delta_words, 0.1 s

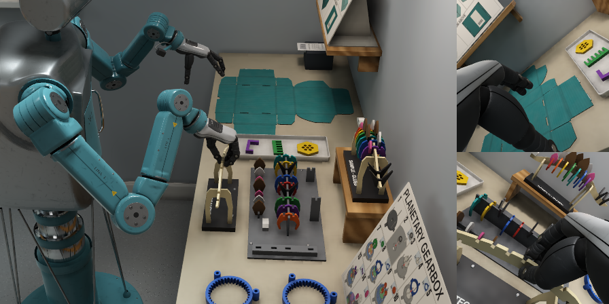R -14 851 1287, 6 99 14, 100 -5 -7, 0, tips 15 38 124, 21 53 125, 3 53 125. L -80 826 1734, 20 98 2, -97 21 -10, 96, tips 15 12 123, 21 -106 124, 4 -106 125. Base. Camera 1013, 0 54 84, 100 0 0

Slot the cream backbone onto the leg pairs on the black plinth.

R left 8 down 6 tipaway 0 close 1t501511497i499492497m500496498 L right 0 tipaway 0
